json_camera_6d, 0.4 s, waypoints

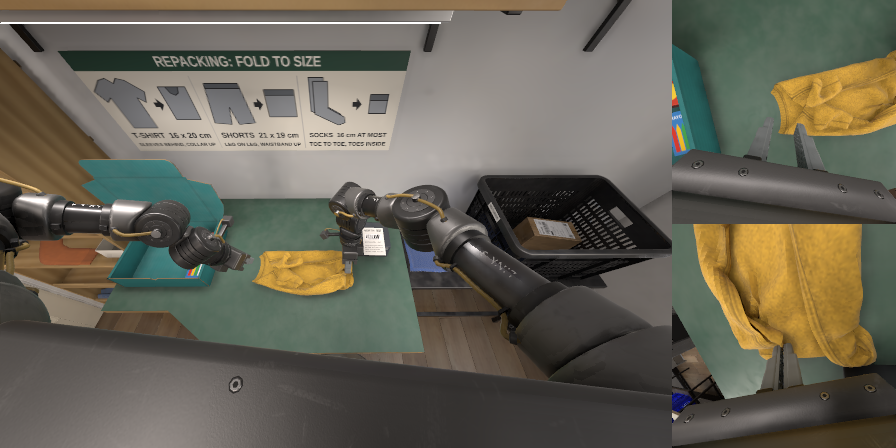R 41 158 788, -3 84 55, 1 -55 84, 3. L -283 106 695, 13 25 96, 90 37 -22, 30. Base. Head 6 54. Camera 768, 0 -58 -81
{"right": {"position": [0.041, 0.158, 0.788], "rotation": [-0.999, -0.030, -0.010, 0.008, -0.549, 0.836], "gripper": 0.003}, "left": {"position": [-0.283, 0.106, 0.695], "rotation": [0.414, -0.892, 0.179, 0.901, 0.373, -0.224], "gripper": 0.030}, "base": [0.000, 0.000, 0.000], "head": [0.101, 0.951]}

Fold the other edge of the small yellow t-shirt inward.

{"right": {"position": [0.042, 0.158, 0.789], "rotation": [-0.999, -0.031, -0.010, 0.008, -0.549, 0.836], "gripper": 0.000}, "left": {"position": [-0.282, 0.105, 0.696], "rotation": [0.413, -0.893, 0.178, 0.901, 0.371, -0.225], "gripper": 0.030}, "base": [0.000, 0.000, 0.000], "head": [0.102, 0.950]}
